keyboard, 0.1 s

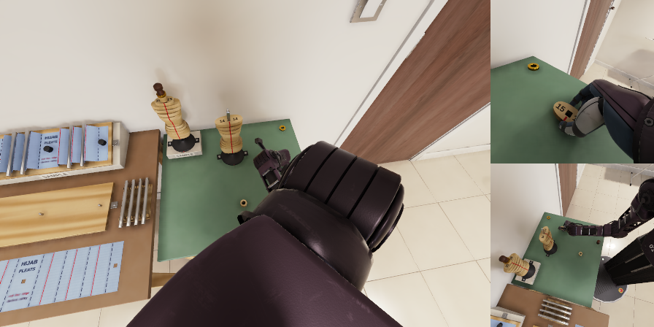R 133 717 436, -13 91 40, 96 0 29, 18, tips 13 18 104, 13 59 105, 6 37 61, -8 34 55, -18 33 49. Base. Head -49 61. Camera 730, 0 87 49, 100 0 0

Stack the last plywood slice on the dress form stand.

> a1 r8 w1 q1 x15 thumb 0 3 0 index 0 -2 0 middle 0 0 -1 little 1 1 -1
